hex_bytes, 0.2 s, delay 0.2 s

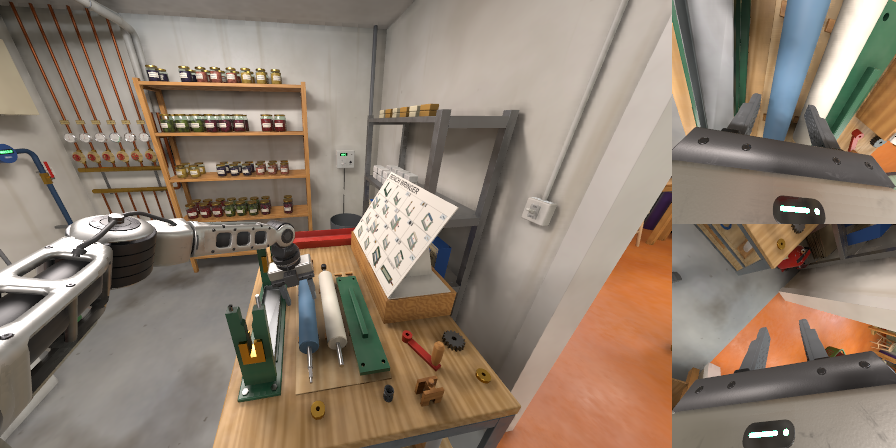R 410 213 96, 14 87 47, 22 -49 85, 42. L -99 452 491, 19 98 3, 97 -19 16, 62. Base. Head 17 25. Camera 542, 0 42 91, 100 0 0

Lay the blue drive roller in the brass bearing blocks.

8008008008008008009E983C80F8E97F27FD800702800800800800800
